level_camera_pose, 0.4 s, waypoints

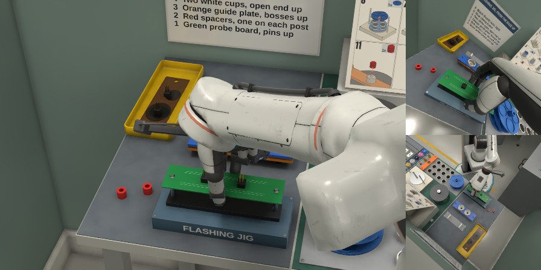R 14 800 852, 0 100 3, 23 -3 97, 53, tips 22 29 177, 34 103 178, 9 103 178, -14 61 79, -31 59 72. Base. Camera 892, -2 63 77, 100 3 0
R503700463500600503523497597053t500500500i500500500m500500500r500500500l500500500 B500500500

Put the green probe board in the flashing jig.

R503703463500600503523497597038t502517497i498492498m500492498l501500500
